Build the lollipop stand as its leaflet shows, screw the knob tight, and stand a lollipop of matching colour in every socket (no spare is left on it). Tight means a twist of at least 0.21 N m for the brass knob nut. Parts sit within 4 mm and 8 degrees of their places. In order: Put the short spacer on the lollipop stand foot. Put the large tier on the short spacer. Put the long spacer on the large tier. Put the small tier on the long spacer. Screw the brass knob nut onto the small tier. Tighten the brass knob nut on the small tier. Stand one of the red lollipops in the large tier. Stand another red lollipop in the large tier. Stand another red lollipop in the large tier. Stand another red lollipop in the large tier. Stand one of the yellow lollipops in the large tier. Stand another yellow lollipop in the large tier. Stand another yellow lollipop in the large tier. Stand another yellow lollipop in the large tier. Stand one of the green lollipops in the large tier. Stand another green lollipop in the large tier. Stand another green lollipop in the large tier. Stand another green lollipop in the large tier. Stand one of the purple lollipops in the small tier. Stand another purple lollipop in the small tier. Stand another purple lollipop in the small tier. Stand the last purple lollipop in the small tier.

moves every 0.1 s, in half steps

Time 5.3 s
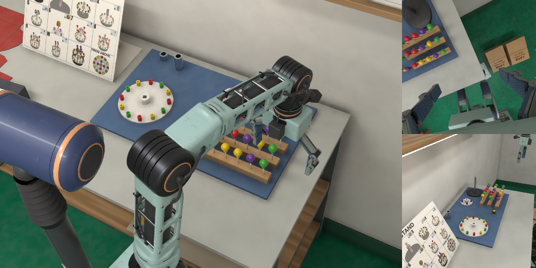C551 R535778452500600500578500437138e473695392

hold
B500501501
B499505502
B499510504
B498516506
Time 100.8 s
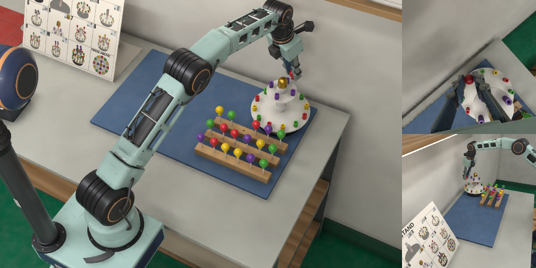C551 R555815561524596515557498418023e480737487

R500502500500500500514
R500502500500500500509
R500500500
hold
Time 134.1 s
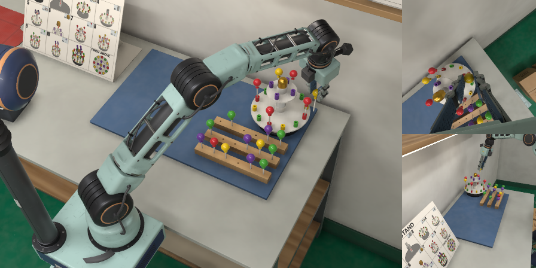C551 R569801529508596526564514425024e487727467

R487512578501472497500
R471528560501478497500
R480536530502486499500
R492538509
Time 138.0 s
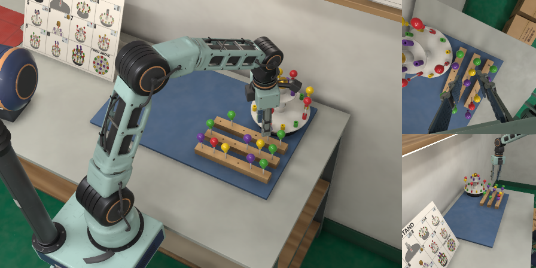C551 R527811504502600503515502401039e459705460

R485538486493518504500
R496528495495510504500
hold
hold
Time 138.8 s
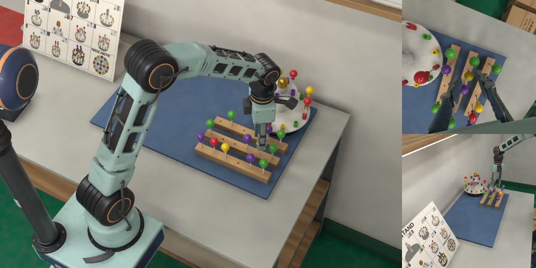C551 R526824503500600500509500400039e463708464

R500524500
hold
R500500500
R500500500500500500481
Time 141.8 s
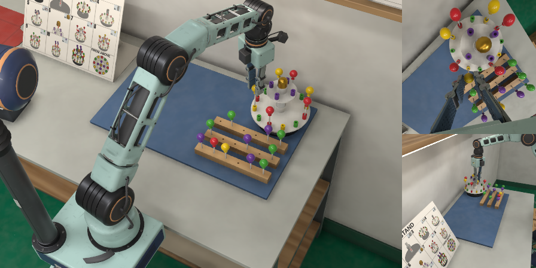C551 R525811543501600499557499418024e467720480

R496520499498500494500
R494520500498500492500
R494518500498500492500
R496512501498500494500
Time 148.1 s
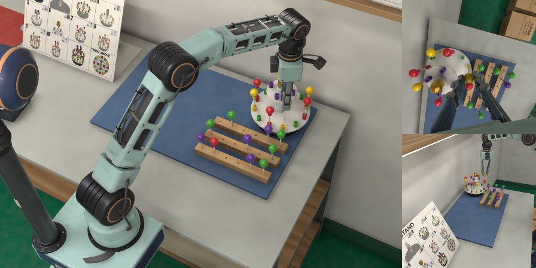C551 R545806522500600499499499400024e473721475

R498526501502500499500
R498508501
hold
hold
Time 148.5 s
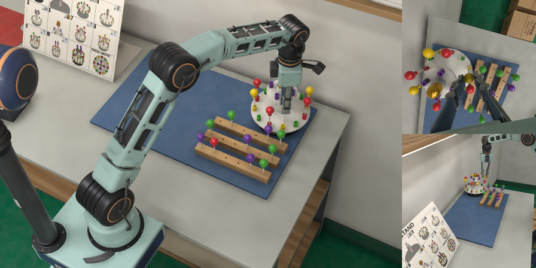C551 R545809522500600500499500400024e474721476

R497510499
R495522497
R495526497502500499500
R499524496
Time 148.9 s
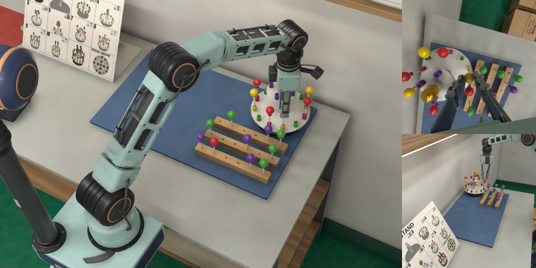C551 R544814522500600501499501400024e473721476

R501516497503500501500
hold
hold
hold
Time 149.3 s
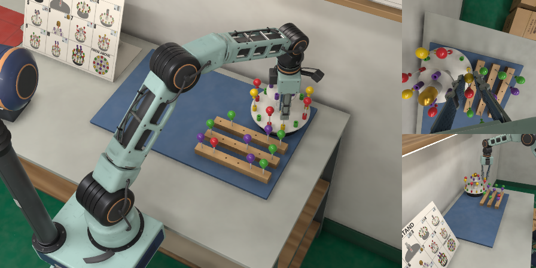C551 R545815522499600502499502400024e474721475

R500500500499500498515
R500500500500500500509
R500500500500500500500
hold
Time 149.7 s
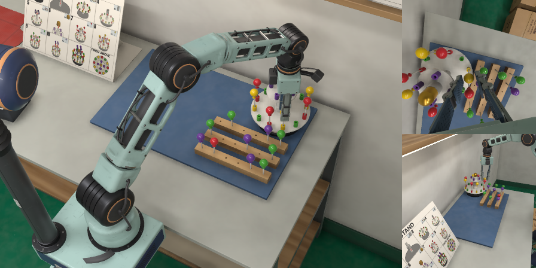C551 R545815522500600502499502400033e474721475

R500484500
R499456498499496498500
R498442492501488496506
R491448486501478489500
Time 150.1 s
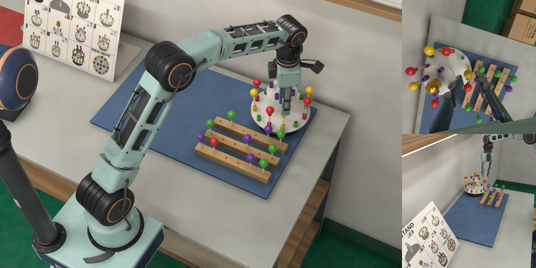C551 R544806521502600502506502400038e472718474

R484468471501470485500
R476492457501468485500
R471508444501468485500
R468514441501468485500
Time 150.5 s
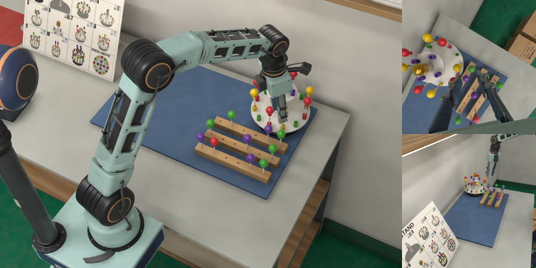C551 R540805512513599505527501404039e461708464

R468514439500468485500
R466516440500468485500
R470522447501468485500
R478530457501470485500
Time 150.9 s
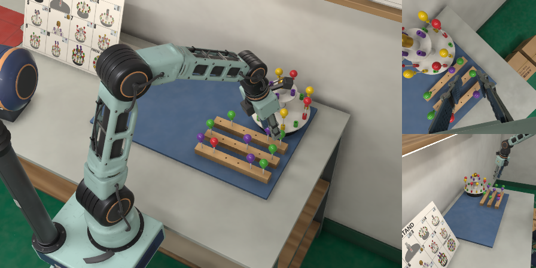C551 R532809500523597510550498413039e451700452

R486536471500474487500
R494534487499480492500
R497524497499488496500
R500510500499496498500
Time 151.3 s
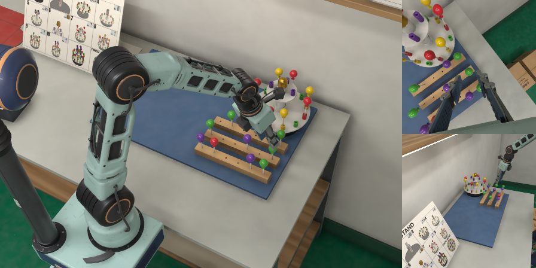C551 R530816496528595515563493422039e449699449

hold
hold
hold
R506526504
R513552508
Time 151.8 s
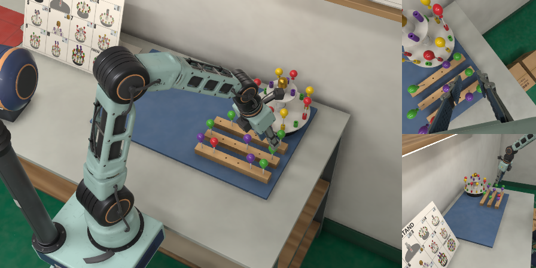C551 R531818496528595515563493422039e451699450

R516560510
R513544506
R507524502
hold
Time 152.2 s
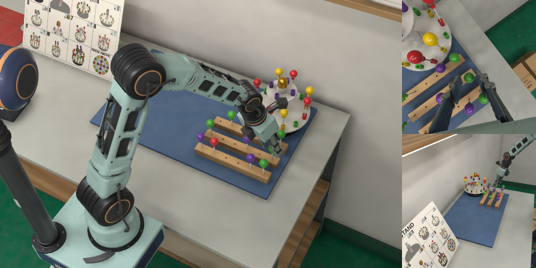C551 R534828497528595514563493422039e458703455

R500500500500498500500
R498498501500498500482
hold
R500500500
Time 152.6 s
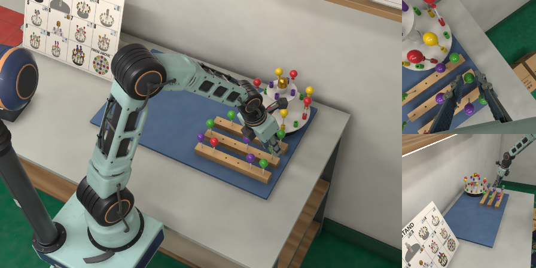C551 R534828497528595515563493423025e458703455

hold
R500496500
R500470500
R503440503500498500496
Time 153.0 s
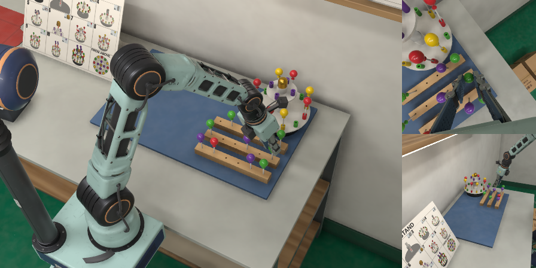C551 R534827497528595515563493423024e456702454

R518424511500486500500
R538424521500474500500
R563444532501470502500
R579462542500470500500
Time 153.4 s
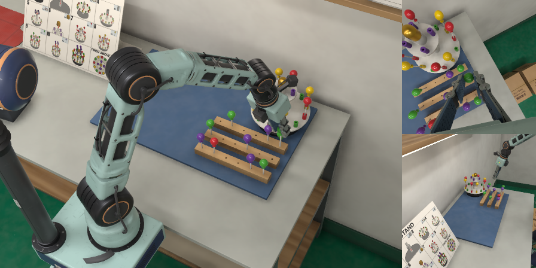C551 R539811501526595518573493432024e457702451

R583474549500472500500
R582476553502472499500
R576482560502472499500
R571488570501470497500
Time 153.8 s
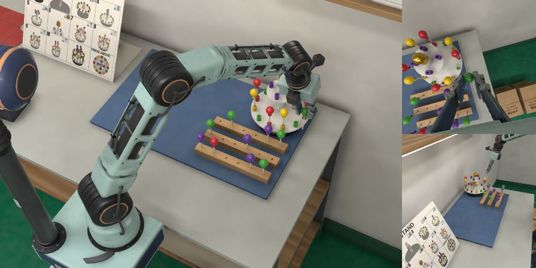C551 R558804512520595523586494450024e473711457

R559496580501470497500
R550504585503472497500
R542510592503472497500
R531514595501470497500
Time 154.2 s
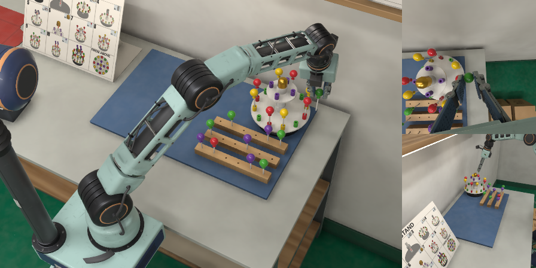C551 R571804532514595528596494473024e488728466

R506510591501468497500
R482502581504468499500
R454492559502468499500
R440494534502472499500
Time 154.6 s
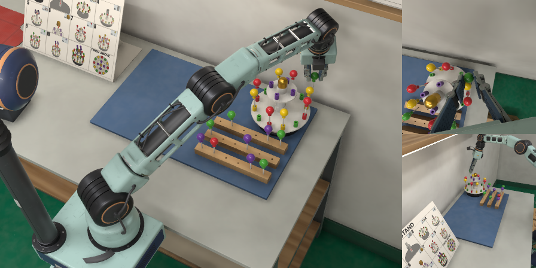C551 R568806549507595530600494497024e493741475

R456510514502482499500
R484530503
R500528500
hold
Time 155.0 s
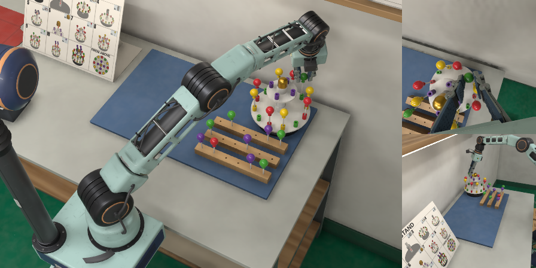C551 R562809551505595531600493505024e491737474

hold
hold
R503506503
R504512507
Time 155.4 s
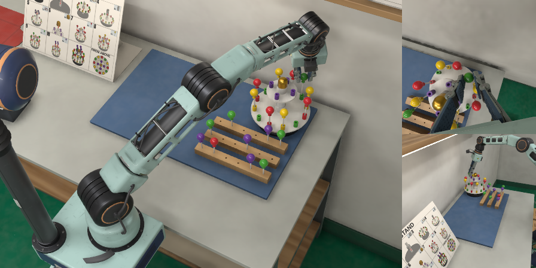C551 R563810551505595532600493505024e491737474

R504518507498498501500
R504520505496498501500
R504520505494500502500
R501518504494502502500
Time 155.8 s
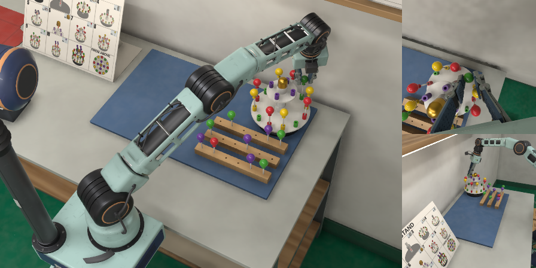C551 R563814552503596529600495506024e493743477

R501512504
R501504502500500500500
hold
hold
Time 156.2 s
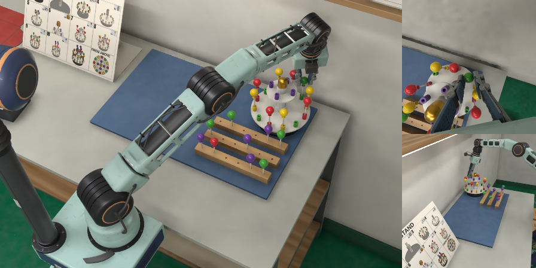C551 R563815552503596528600495505024e493745478

hold
R500502500500500500514
R500502500500500500509
hold
hold
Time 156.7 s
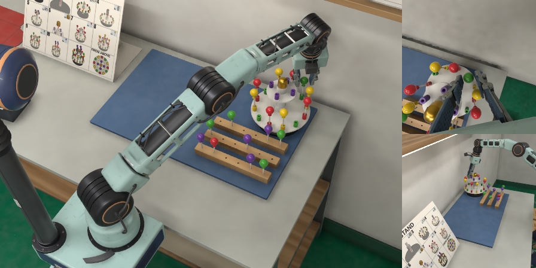C551 R564816552503596528600495505033e493745478

R500480500
R498450501
R491424497498508501506
R479410492497518503500
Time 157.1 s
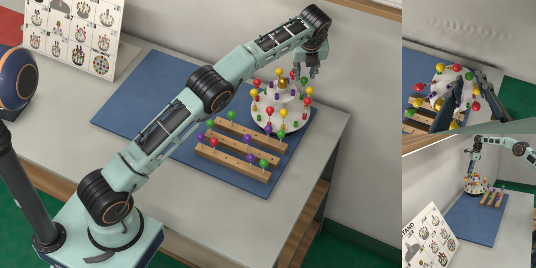C551 R563808552503596528600495504033e492743478

R459420484495522504500
R435448473495524504500
R418472466495524504500
R407488460495522504500
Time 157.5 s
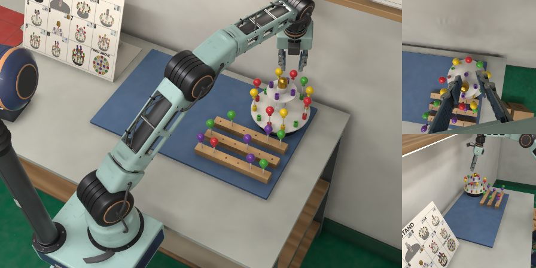C551 R549794547506597523599498485039e480724473

R405498459495520504500
R401502460495520504500
R403502460495520504500
R403502460495520504500
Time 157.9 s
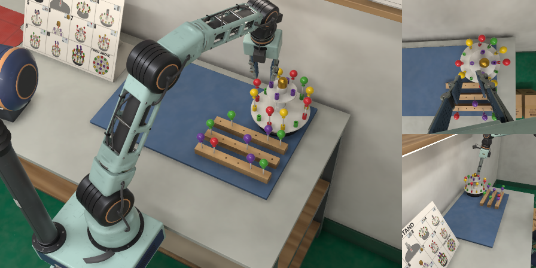C551 R531794539507598520596499472039e462708464

R406508463495520504500
R409526464493524504500
R423548468494526506500
R447574479494524506500
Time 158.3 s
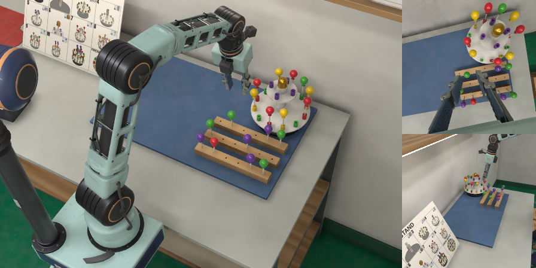C551 R510798531508598516590500455039e450701457

R474584490495520504500
R491572497497516503500
R497548497497510503500
R499522498498504501500
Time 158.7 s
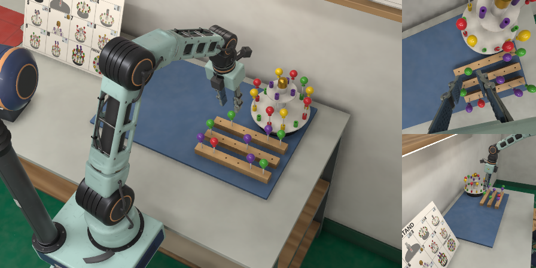C551 R505814529508599512582500443039e452703462

hold
hold
hold
R502528506
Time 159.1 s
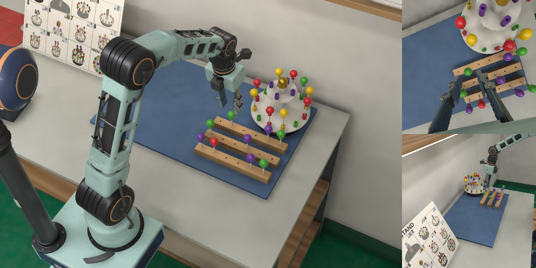C551 R505815529508599511582500442039e452703462

R501554510
R501560508
R501546504
R501524502
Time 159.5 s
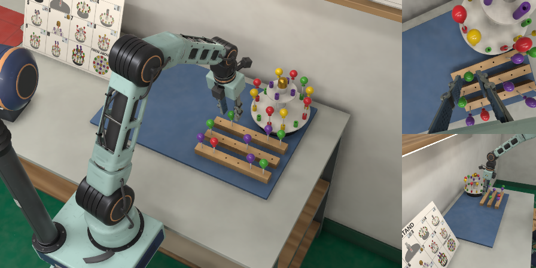C551 R505826531508599511582500442039e455707467

R501508502
hold
R500500500500500500482
hold
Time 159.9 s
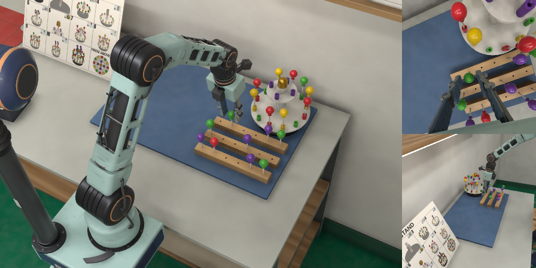C551 R505827531508599511582500442039e456707468

hold
hold
R500494500
R500470500
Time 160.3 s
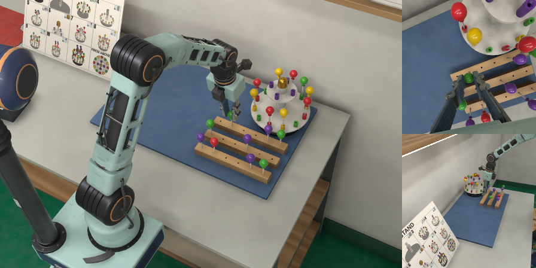C551 R505827531508599511582500442024e456707468

R500444506500502500496
R496438533500510500500
R489450562500516500500
R485466585500518500500
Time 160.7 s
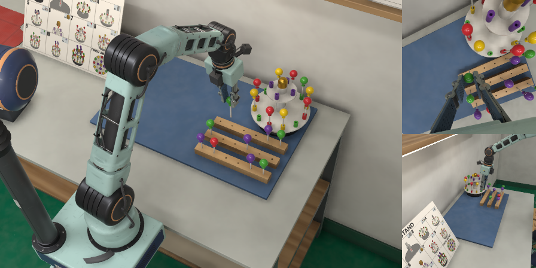C551 R504815538509599511578500437024e453706468

R488476592500520500500
R505476593500524500500
R525474584502526499500
R554470564502526499500
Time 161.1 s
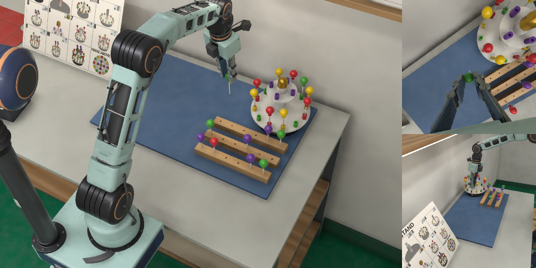C551 R506809558510599508565500424024e454714481

R578472540502526499500
R593474514502524499500
R596480497502522499500
R588492486501520497500
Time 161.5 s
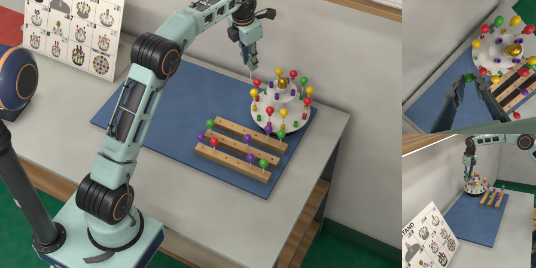C551 R524803562511599507550500413024e464725488

R574508487501518497500
R544524492
R516534497500504500500
R502522499
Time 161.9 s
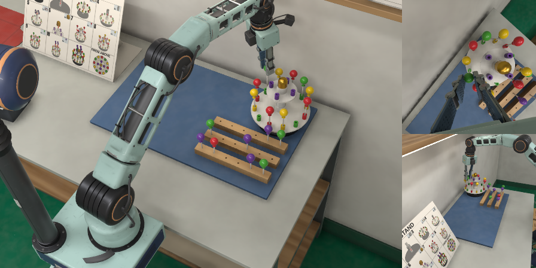C551 R535808560512599506542500409024e469730490

R498508501
hold
R500500500
R500502500
